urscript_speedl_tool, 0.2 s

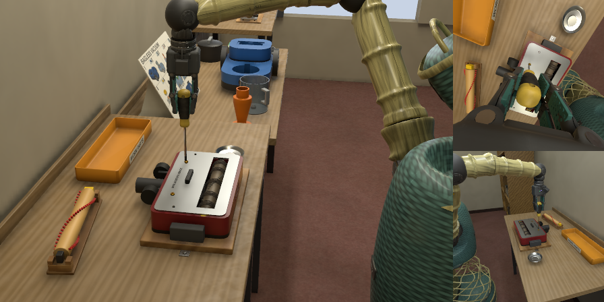R -101 537 1353, 0 100 -1, 100 0 -3, 31. Camera 744, 1 44 90, 100 -2 0

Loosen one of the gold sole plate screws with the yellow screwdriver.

speedl(in_tool([-0.002, 0.003, 0.000, 0.00, -0.01, -1.57]), a=5)
rq_move(207)
